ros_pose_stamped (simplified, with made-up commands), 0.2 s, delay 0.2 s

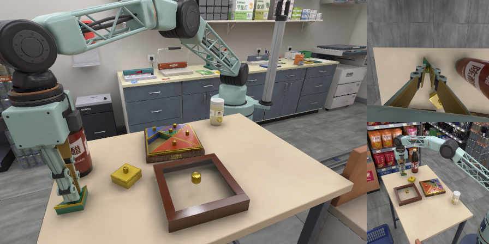R 1059 -216 56, 0 0 -100, -80 -60 0, 14. Base. Camera 1291 192 425, -83 -35 -44, -39 92 -1
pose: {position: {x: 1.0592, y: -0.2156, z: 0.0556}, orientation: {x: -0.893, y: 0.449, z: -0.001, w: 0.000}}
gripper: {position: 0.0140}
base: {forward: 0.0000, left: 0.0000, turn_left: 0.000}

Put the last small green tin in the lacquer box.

pose: {position: {x: 1.0572, y: -0.2153, z: 0.0721}, orientation: {x: -0.895, y: 0.445, z: -0.001, w: 0.000}}
gripper: {position: 0.0000}
